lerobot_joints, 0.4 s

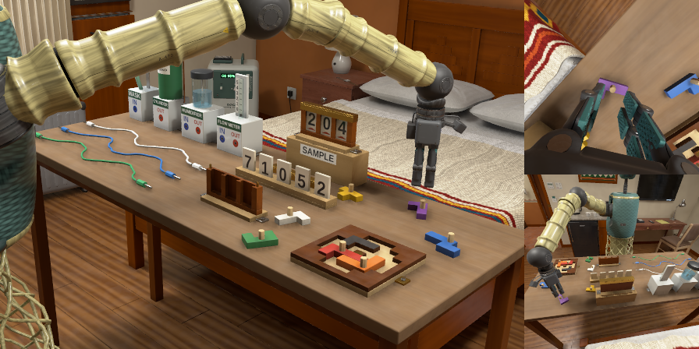R joints 112 15 5 48 -11 -63 43, 994 -417 98, 0 0 -100, -77 -63 -1, 34. Torso joints 608. Camera -189 -1414 665, 54 76 -36, 82 -57 1
{"j1.pos": 112.1, "j2.pos": 15.2, "j3.pos": 5.0, "j4.pos": 48.4, "j5.pos": -11.2, "j6.pos": -63.4, "j7.pos": 43.3, "grip.pos": 31, "t1.pos": 607.8}

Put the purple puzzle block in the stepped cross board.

{"j1.pos": 111.4, "j2.pos": 15.2, "j3.pos": 5.0, "j4.pos": 47.7, "j5.pos": -11.1, "j6.pos": -63.0, "j7.pos": 43.4, "grip.pos": 31, "t1.pos": 607.7}
